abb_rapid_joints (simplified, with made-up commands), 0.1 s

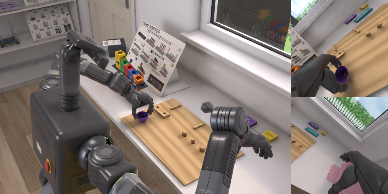R joints 93 85 -50 118 -94 90 -149, 418 -396 274, 0 0 -100, 100 0 0, 96, tips 15 -12 123, 21 106 124, 4 106 125, -13 107 122, -28 104 102. L joints 88 66 -91 133 44 -73 74, 440 227 50, 0 0 -100, -100 1 0, 59, tips 16 -9 124, 24 -83 125, 6 -83 126, -10 -40 66, -22 -40 59. Torso joints 189. Base. Camera -201 -881 985, 43 72 -55, 85 -53 -3
T_ROB_R: MoveAbsJ [93.4,85.4,-49.6,117.5,-93.6,89.8,-149.0], v10, fine, tool0;
T_ROB_R: g_MoveTo 96.0;
T_ROB_R: Set_thumb [15.0,-12.0,123.1];
T_ROB_R: Set_index [21.1,105.6,124.2];
T_ROB_R: Set_middle [4.0,106.3,125.3];
T_ROB_R: Set_ring [-12.5,106.7,121.6];
T_ROB_R: Set_little [-28.1,104.4,102.2];
T_ROB_L: MoveAbsJ [88.5,65.9,-90.7,133.4,44.2,-73.2,74.3], v10, fine, tool0;
T_ROB_L: g_MoveTo 58.8;
T_ROB_L: Set_thumb [15.5,-9.3,124.4];
T_ROB_L: Set_index [23.6,-83.2,125.3];
T_ROB_L: Set_middle [6.1,-83.0,125.5];
T_ROB_L: Set_ring [-9.8,-40.4,66.2];
T_ROB_L: Set_little [-21.7,-39.5,59.3];
Set_torso [188.8];
Set_base [0.0,0.0,0.0];

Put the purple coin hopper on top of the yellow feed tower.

T_ROB_L: MoveAbsJ [87.7,65.9,-91.0,133.2,43.3,-72.8,74.6], v40, fine, tool0;
T_ROB_L: g_MoveTo 51.1;
T_ROB_L: Set_thumb [14.5,-13.3,124.4];
T_ROB_L: Set_index [23.6,-78.2,125.3];
T_ROB_L: Set_middle [6.1,-78.0,125.5];
T_ROB_L: Set_ring [-9.9,-40.6,65.7];
T_ROB_L: Set_little [-21.5,-39.5,59.4];
Set_base [0.1,-0.1,0.0];
